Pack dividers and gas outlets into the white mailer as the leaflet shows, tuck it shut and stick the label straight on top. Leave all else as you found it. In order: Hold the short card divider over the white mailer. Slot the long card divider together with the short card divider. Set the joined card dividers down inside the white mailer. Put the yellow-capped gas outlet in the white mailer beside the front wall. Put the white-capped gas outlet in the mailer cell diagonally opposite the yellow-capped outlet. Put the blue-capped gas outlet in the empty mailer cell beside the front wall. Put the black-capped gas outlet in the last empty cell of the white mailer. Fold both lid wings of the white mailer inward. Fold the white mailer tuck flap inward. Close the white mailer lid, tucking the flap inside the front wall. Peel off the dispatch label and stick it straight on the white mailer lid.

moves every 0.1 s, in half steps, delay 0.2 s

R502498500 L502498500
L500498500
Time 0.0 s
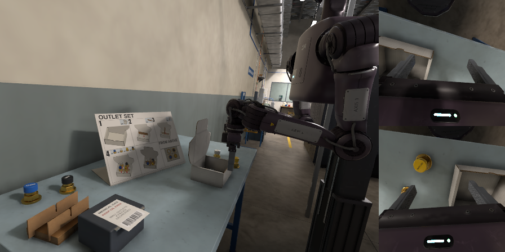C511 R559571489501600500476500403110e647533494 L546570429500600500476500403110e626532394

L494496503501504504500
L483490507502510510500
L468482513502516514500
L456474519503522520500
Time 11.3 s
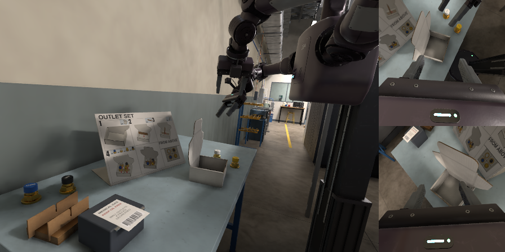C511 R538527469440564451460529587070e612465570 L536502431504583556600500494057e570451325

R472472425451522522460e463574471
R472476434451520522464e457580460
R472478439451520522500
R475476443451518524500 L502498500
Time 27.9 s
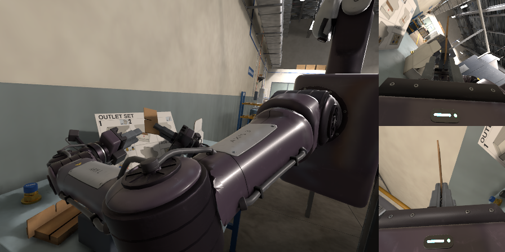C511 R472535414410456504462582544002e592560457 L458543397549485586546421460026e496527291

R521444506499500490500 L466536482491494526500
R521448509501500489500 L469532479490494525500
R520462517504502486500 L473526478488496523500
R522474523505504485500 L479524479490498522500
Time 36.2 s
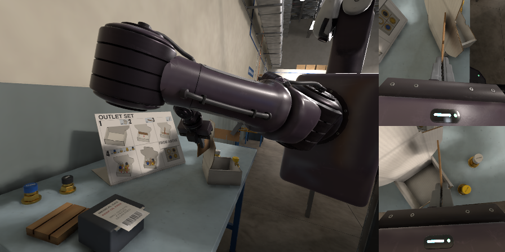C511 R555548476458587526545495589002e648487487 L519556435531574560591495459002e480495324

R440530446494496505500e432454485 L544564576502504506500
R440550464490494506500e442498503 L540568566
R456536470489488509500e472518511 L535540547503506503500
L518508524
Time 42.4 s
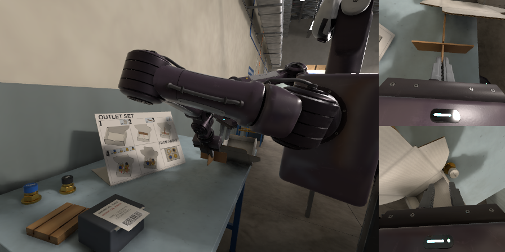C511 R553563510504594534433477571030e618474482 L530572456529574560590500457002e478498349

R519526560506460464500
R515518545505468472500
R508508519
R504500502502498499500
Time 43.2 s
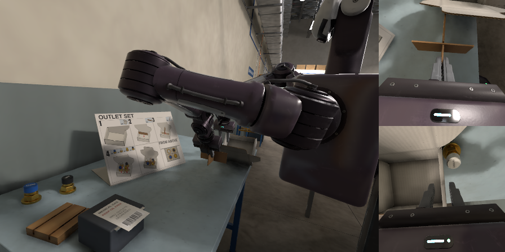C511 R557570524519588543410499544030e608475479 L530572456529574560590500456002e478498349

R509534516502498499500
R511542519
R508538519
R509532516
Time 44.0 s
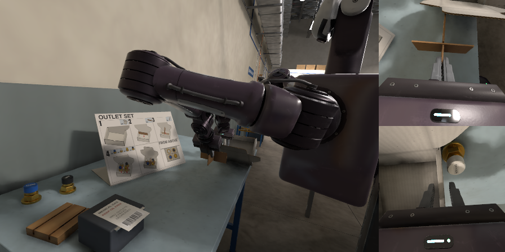C511 R559582530520588543410499543030e607483483 L530572456529574560590500456002e478498349

R502498499500500500470
hold
hold
hold
R502498496
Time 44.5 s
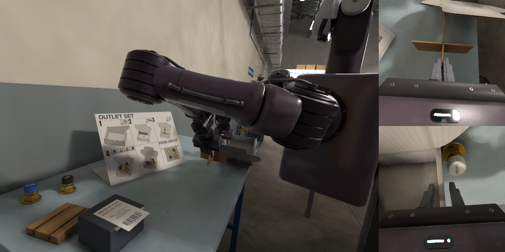C511 R559582531520588543410499543028e607483483 L530572456529574560590500456002e478498349

hold
hold
hold
R503482497497502503500
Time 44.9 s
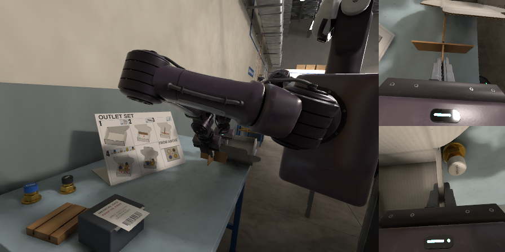C511 R560582530520588543410499543009e607483483 L530572456529574560590500456002e478498349

R504466499493502504500
R506460498491502502500
R506462498490504503500
R506464498487506506500
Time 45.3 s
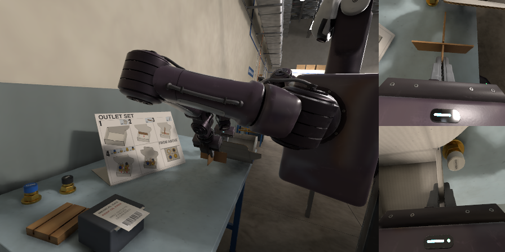C511 R560577530518590539410499544009e610480483 L530572456529574560590500456002e478498349

R504464499484506509500
R504468502478510511500
R504470502472514516500
R504474502469516519500
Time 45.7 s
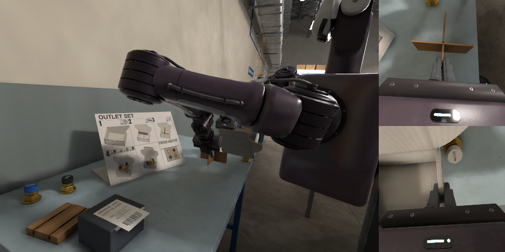C511 R561569531514596526413499549009e615478483 L530572456529574560590500456002e478498349

R504478502472516519500
R504484499476520518500
R503488497479526518500
R503496497482528518500
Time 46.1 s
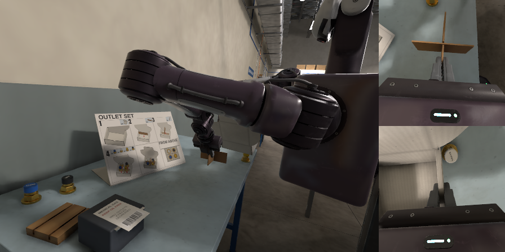C511 R561565532501600504421499561009e620480485 L530572456529574560590500457002e478498349

R503500497483528520500
R504502499483528520500
R503502500483528520500
R502500499482528518500
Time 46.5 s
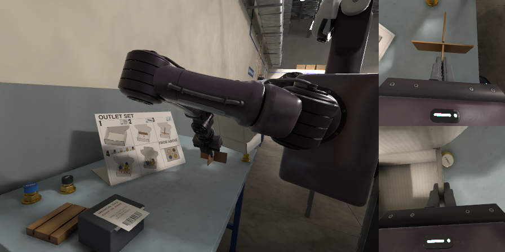C511 R562565532486599491436498577009e628485488 L530572456529574560590500456002e478498349

R502500499483526517500
R500500497491516511500
hold
R500496494
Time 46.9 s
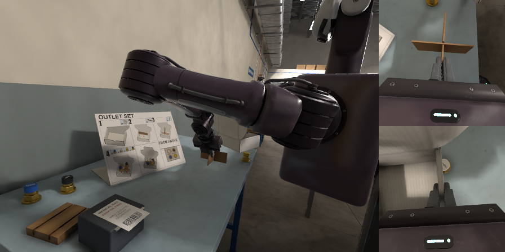C511 R562566532472595484451500587009e635489489 L530572457529574560590500456002e478498349

hold
R500498494500502500500 L498498494
R501504486500516503500 L493496480
R500508476500530506500 L486494462
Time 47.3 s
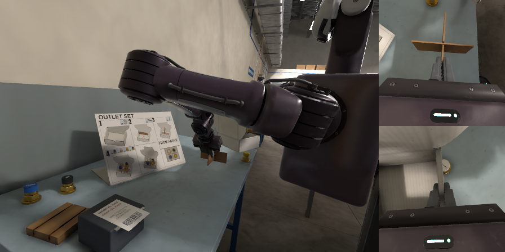C511 R562566532472595484452500588009e636489489 L530572456529574560590500457002e478498349

R501506470498536507500 L480490446
R498504470498538507500 L477490433
R498508470497538505500 L474492430
R498510470497536505500 L474494430
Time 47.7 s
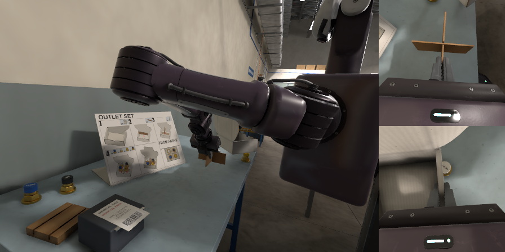C511 R562568527464593492477499597009e648494489 L526570446529574561590500457002e478498336

R495512467498536504500 L474494430
R492512460498538504500 L476492429
R488516449500538503500 L474492430
R485518442501536502500e504502499 L477492433
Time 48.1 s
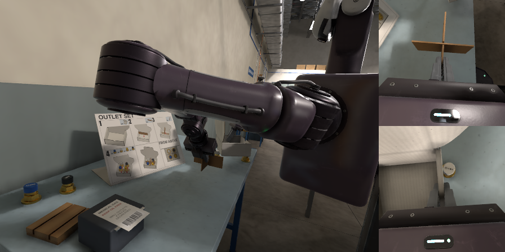C511 R560571520460592502506500600009e656499488 L520569430529574561590500457002e481501316

R479520439500536500500 L482494445
R478520437498536501500 L486496462
R474522438498526501500 L493500482
R472524440500514500500 L499500496
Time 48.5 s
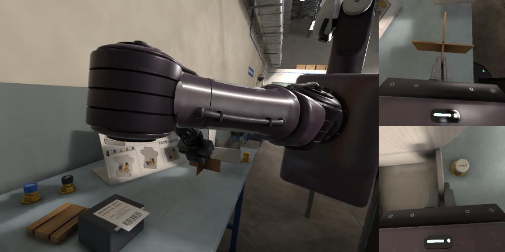C511 R556575507461591514534500594009e655499488 L516567418529574561590500457002e486505302

R468522441500508500500
R466522439 L502498499
R465522441498504501500e444492508
R469522445e443496507
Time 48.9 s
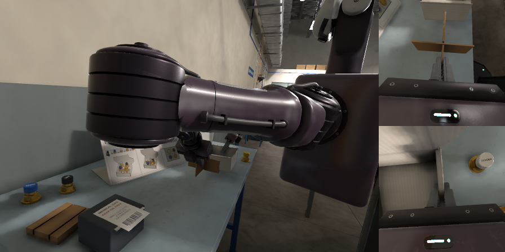C511 R549581494463591517541500591009e646500490 L515568418529574560590500456002e487506301

R478524459
R485528470500500500500
R493528482
R498524491
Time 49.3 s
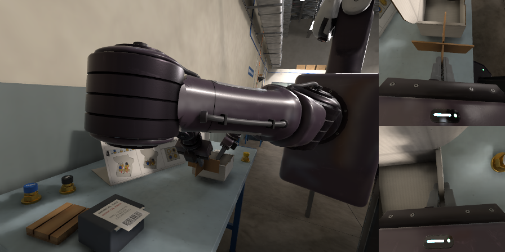C511 R542587484463591517543500590009e636500492 L515568418529574560590500457002e487505301

R499518496
R502512499500500500519
R503506500
hold
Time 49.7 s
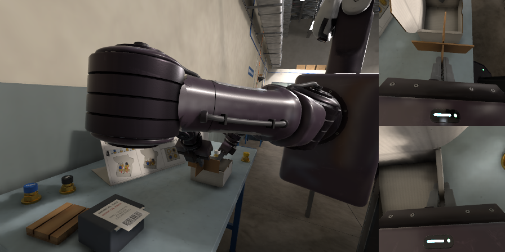C511 R542591483463591517543500590009e634502492 L515568418529574560590500456002e487505301

hold
R502500499
hold
R503492497
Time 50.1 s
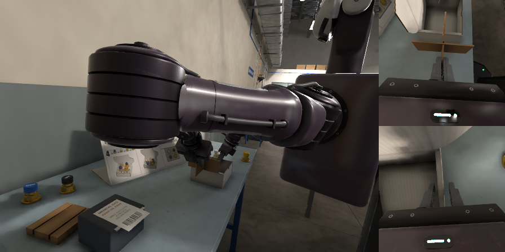C511 R542592483463591517543500590028e634502492 L515568418529574560590500457002e487505301

R506470498
R510446497
R512434495
R509438495
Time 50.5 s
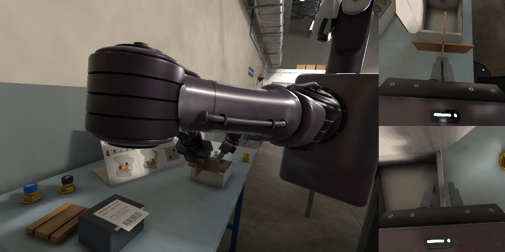C511 R543586483463591517543500590028e636500492 L515568418529574560590500456002e487505301

R506462498
hold
hold
hold
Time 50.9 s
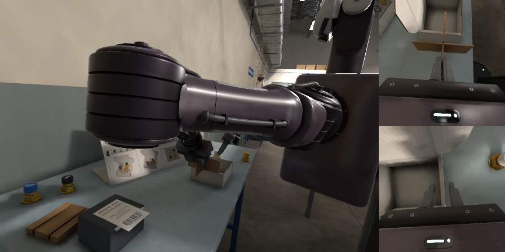C511 R544577482463591517543500590028e638497491 L515568418529574560590500457002e487505301

R510468487503500503500e510486497 L513500512
R516436476502500506500e522474492 L525502529e478480545
R516432473504500507500e522474492 L529502543
R512446471502502506500 L531500555
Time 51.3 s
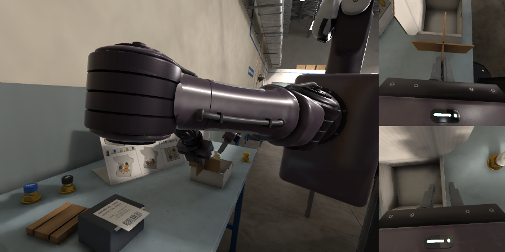C511 R545570480461590518543500590028e641494490 L517568421529574560590500456002e484504306

R501468467501502504500 L532500562
R489486462503500503500 L529500565
R486496459 L529502565
R485496458501500504500 L529502562
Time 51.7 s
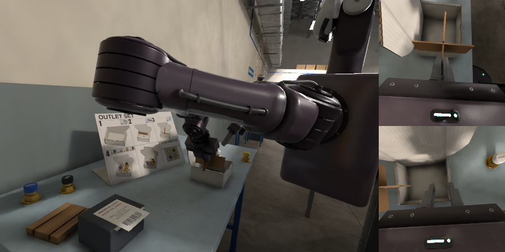C511 R545563473458588520543500590028e640490489 L524569435529574560590500456002e479499324

R485496458501500504500 L528500558e498488581
R486498459 L526502552e501490572
R489500465501500502500 L514506541
R491504471503500503500 L505508530
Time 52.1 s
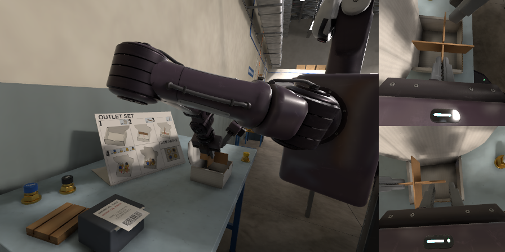C511 R542562464456587521543500590028e632487489 L530569448529574560590500456002e478497341

R494510481 L502510524
R499516493 L503510521500498500500
R502526499 L502506514
R503532500498500501472
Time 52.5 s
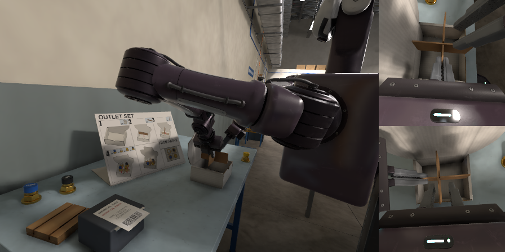C511 R540565460455587522543500590028e627487489 L530572455529574560590500457002e478498348

R502534499
R502528499
R502516499
hold
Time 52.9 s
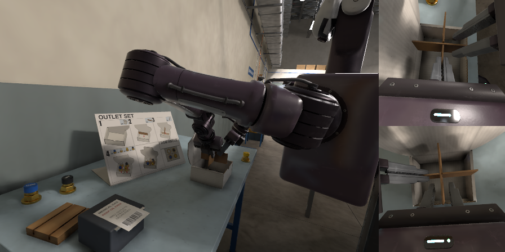C511 R540572460455587521543500590028e626492490 L531572455529574560590500457002e478498349

hold
hold
hold
hold
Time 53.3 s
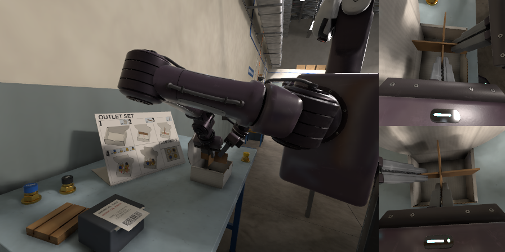C511 R540573460455587521543500590002e626492490 L531572455529574560590500457002e478498349

R502500496 L500504497
R500506494 L500512497
R502512496e490502498 L500526497
R500516497e494502500 L500536497
R502518499 L500544497
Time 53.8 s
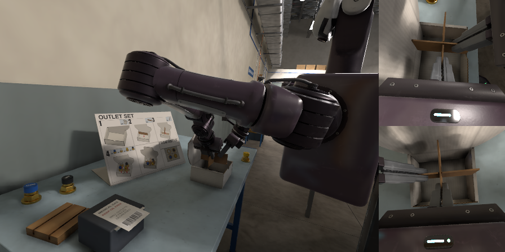C511 R540574460455587522544500590002e625492490 L531575455529574560590500457002e478500349

R502520499 L502548499
R503520497 L502546499
R503518497 L502542499
R502516499 L503530497
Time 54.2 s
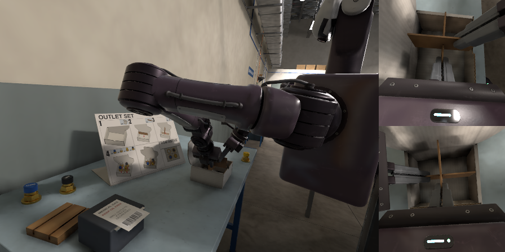C511 R540579460455587521543500590002e624494490 L530586455529574560590500457002e478505351

R500514497 L500518497e501506507
R502514499 L500510497e502502509
R502514499
R502516499 L502498499
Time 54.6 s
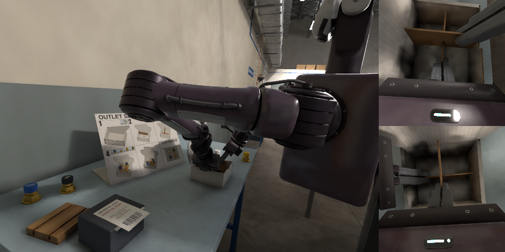C511 R540583460455587522543500590002e624497491 L530591455529574560590500457002e478507352

R502522499
R502526499
R502526499
R503520497
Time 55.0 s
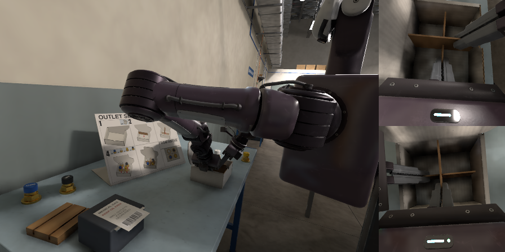C511 R540588460455586522543500590002e623500491 L530591455529574560590500457002e478507352

R503512497
R502506499
hold
hold
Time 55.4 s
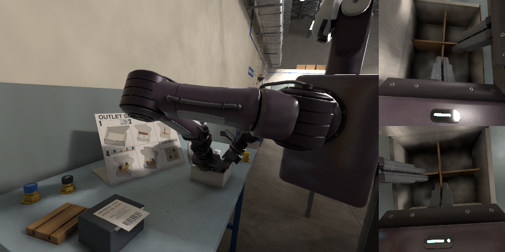C511 R540591460455586522543500590002e623502491 L530591455529574560590500457002e478507352

hold
R503498497500500500514 L502498499500500500514
hold
hold
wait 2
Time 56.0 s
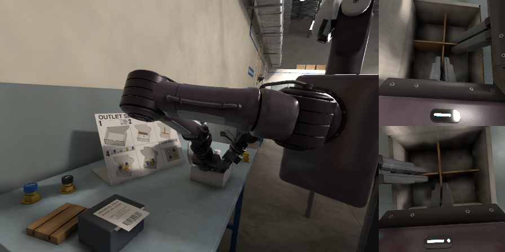C511 R540591460455587521543500590002e623502491 L530591455529574560590500457016e478507352

hold
hold
hold
hold
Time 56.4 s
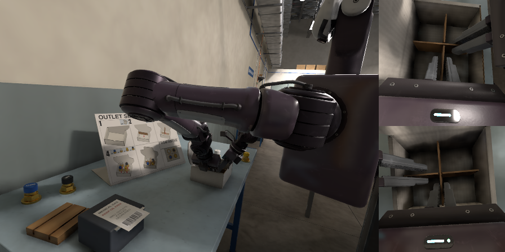C511 R540591460455587521543500590016e623502491 L530591455529574560590500457016e478507352

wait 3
R500466497 L502466499
R503432500500500500540e512458495 L500432494
R516420515497500497540 L491420474500498500500
R532424531495502494540 L482424452499494498500
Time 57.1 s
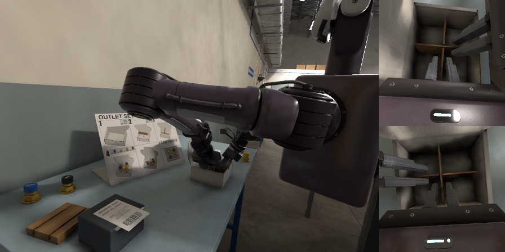C511 R540584460455587521543501590016e624497491 L530583455529574560590500457016e478503350

R550442549493502492538 L471430435497490497500
R564462566493500495500 L460440426493486495500
R569476578495500497500 L443454425492482497500
R570484582496500495500 L430468428492480497500e519496408
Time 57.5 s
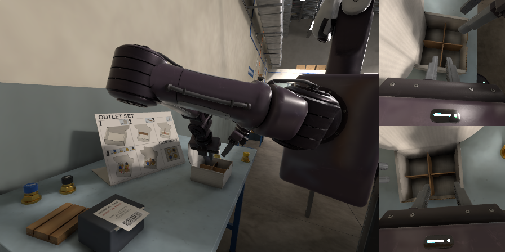C511 R550571471458589517544503590056e645494490 L523568441526575561593497464016e478498332

R564490584498500494500 L414478439490478498500
R560496586498500494500 L400484454489474499500
R555502589498502494500 L392488466487470500500
R554506591498500494500 L390492473487468500500
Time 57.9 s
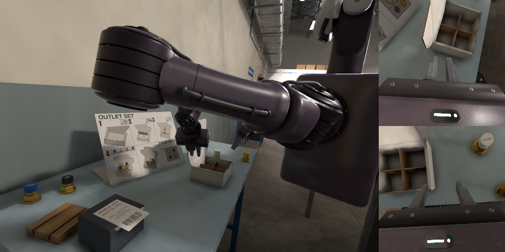C511 R565569490462591515544504590058e665501484 L505562428517579559598493481016e482498314

R557510591498500491500 L393508476486462502500
R560510588498500491500e510500494 L407522474484458506500e498490510
R563514586498498489500 L459536456484458509500
R566520580500498487500 L507540441488464510500
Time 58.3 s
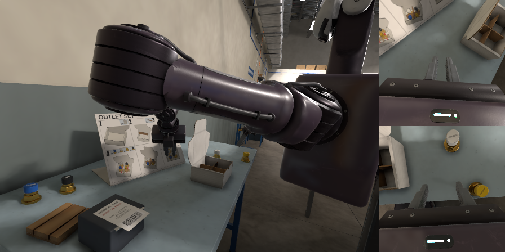C511 R577571510467594512544504590058e671504481 L482564423500585553599494510016e483498312

R566540568500498487500 L519526458494478508500
R558552553501498489500 L510508484
R533538530501498492500
R509512511
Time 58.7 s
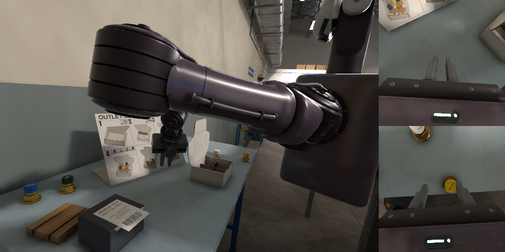C511 R592579526475596511542501591058e672505481 L484569415486587547596500528016e483499309

hold
hold
L502498496
hold
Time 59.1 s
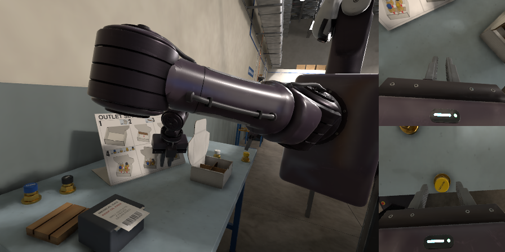C511 R593581528477597511542500591058e671505481 L483570415486587546596500528016e483499310

R500498497 L500500497
R499498496
hold
hold
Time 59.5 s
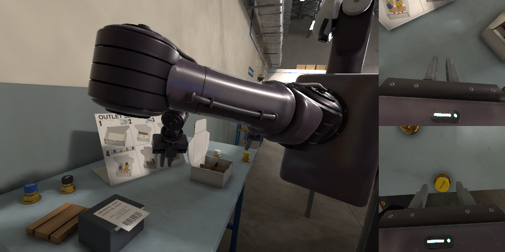C511 R593581527477597511542500591058e671505481 L483570415486587546596500528016e483499309

hold
R502522499501500502500
R500546500501500502460
R502548499500502500460
R502534499500500500460
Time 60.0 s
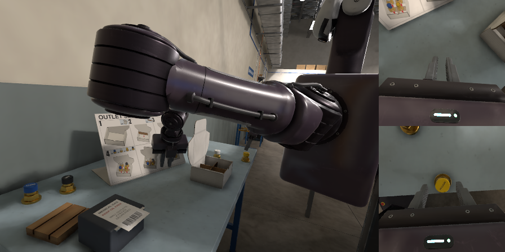C511 R593585527477597511542500591058e671506481 L483570415486587547596500528016e483499309

R502518499501500502500
R502504499501500502460 L502498496
R500498497500500500464
hold
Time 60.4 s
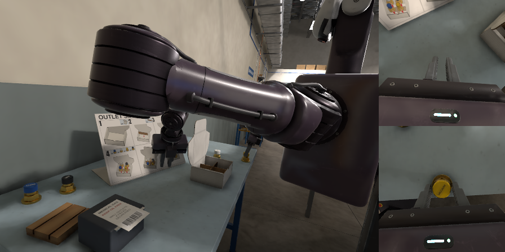C511 R593591528476596511542500591036e671507482 L483570415486587546596500528016e484499309

hold
hold
hold
R500464497
R500428497500502500500
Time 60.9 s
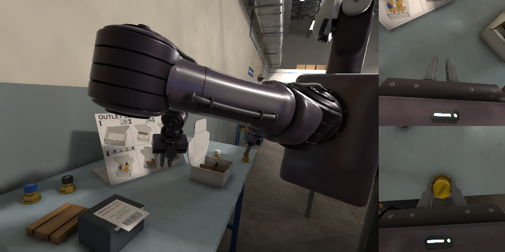C511 R593591528476596511542500591035e671507482 L483570415486587547596500528016e484499309

R494404490502506499500
R486394478500510497500e488472505
R481396466500512497500e488468505
R481406453502512499500e489466502
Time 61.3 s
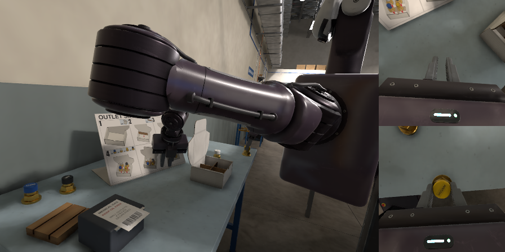C511 R592576526478597512545499589035e671504481 L484570415486587546596500528016e484499309

R472420437500512500500e484454500
R462432425499512498500e474438501
R451454415500510497500e467442505
R442476410500508500500e457452508
